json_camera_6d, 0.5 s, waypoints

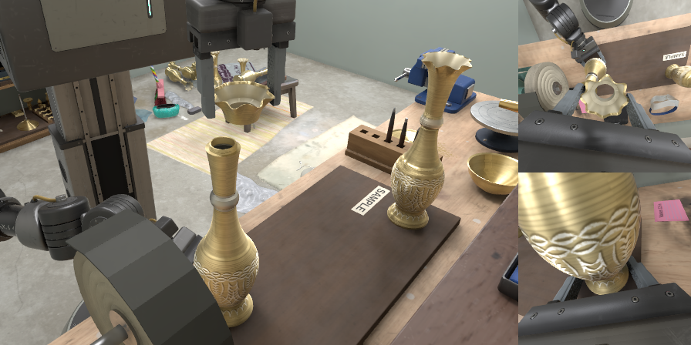R -50 194 715, 82 57 0, -36 51 -78, 76. L -21 -87 563, -2 82 57, 90 -23 36, 74. Camera 596, 2 -83 -56
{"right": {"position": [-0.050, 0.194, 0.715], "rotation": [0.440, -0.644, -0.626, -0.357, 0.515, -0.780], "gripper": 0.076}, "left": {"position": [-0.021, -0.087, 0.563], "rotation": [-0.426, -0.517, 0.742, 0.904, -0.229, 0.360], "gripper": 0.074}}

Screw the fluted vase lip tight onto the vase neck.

{"right": {"position": [-0.050, 0.194, 0.715], "rotation": [0.439, -0.645, -0.625, -0.355, 0.515, -0.780], "gripper": 0.066}, "left": {"position": [-0.043, -0.063, 0.541], "rotation": [-0.631, -0.441, 0.638, 0.775, -0.342, 0.531], "gripper": 0.072}}
